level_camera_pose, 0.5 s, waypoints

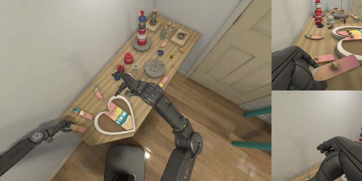R -113 523 224, -78 62 -7, -15 -7 99, 81, tips 13 -10 103, 18 89 104, 3 90 105, -11 90 102, -24 88 86. L -479 889 58, 54 84 -11, -22 1 -97, 17, tips 12 -18 104, 12 -59 105, 5 -37 53, -8 -34 48, -18 -34 43. Base. Camera 1792, -3 94 35, 100 3 0
R472631306422562493485493599081t500500500i500500500m500500500r500500500l500500500 L380722265554584489478501403017t500500500i500500500m500500500r500500500l500500500 B500500500

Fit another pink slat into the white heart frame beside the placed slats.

L376717259555583504506501400002t502478493i503521493r499498498l500499500
